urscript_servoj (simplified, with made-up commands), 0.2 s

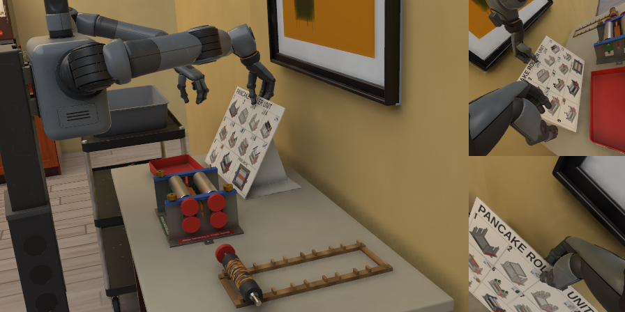R joints 94 17 -84 65 80 -71 65, 647 117 245, -28 0 -96, 96 9 -27, 0, tips 17 40 124, 24 57 124, 6 55 124, -13 53 122. L joints 51 108 -60 121 121 -40 -32, 496 336 234, 0 0 -100, -66 75 0, 34, tips 17 -22 123, 26 -72 125, 6 -73 124, -13 -40 66. Torso joints 763. Base. Camera -101 -1621 666, 34 89 -31, 92 -37 -8
right: servoj([1.6445, 0.3031, -1.4628, 1.1381, 1.3923, -1.2345, 1.1368])
right: rq_move(255)
right: set_thumb([0.017, 0.040, 0.124])
right: set_index([0.024, 0.057, 0.124])
right: set_middle([0.006, 0.055, 0.124])
right: set_ring([-0.013, 0.053, 0.122])
left: servoj([0.8908, 1.8824, -1.0511, 2.1131, 2.1091, -0.6981, -0.5637])
left: rq_move(164)
left: set_thumb([0.017, -0.022, 0.123])
left: set_index([0.026, -0.072, 0.125])
left: set_middle([0.006, -0.073, 0.124])
left: set_ring([-0.013, -0.040, 0.066])
set_torso([0.763])
set_base([0.000, 0.000, 0.0000])

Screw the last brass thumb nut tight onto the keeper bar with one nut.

right: servoj([1.6628, 0.3717, -1.4858, 1.2889, 1.3416, -1.2247, 1.2412])
right: set_thumb([0.021, 0.067, 0.112])
right: set_index([0.023, 0.044, 0.118])
right: set_middle([0.006, 0.046, 0.120])
right: set_ring([-0.013, 0.047, 0.119])
left: servoj([0.8569, 1.8573, -1.0655, 2.1425, 2.1536, -0.6962, -0.7278])
left: set_index([0.025, -0.073, 0.125])
set_torso([0.761])
set_base([0.000, 0.000, -0.0001])
